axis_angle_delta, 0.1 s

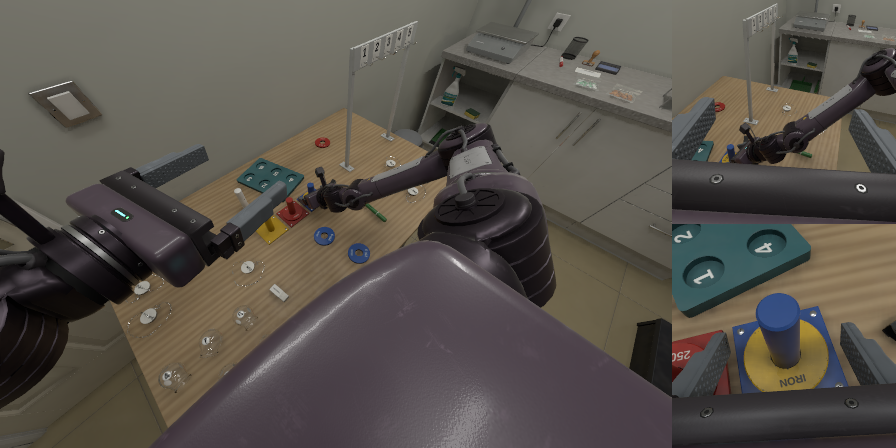R 578 -398 838, 78 -14 -61, -17 -98 0, 90. L 322 -105 1310, 28 -94 -18, -96 -27 -3, 110. Camera 105 -52 1492, 39 -40 -83, -71 -70 0

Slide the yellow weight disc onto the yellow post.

right position: 0.0 0.0 -1.3; gripper: 5.0
left position: 0.0 0.0 0.0; rotation: -0.60 -0.77 -0.23 0.1
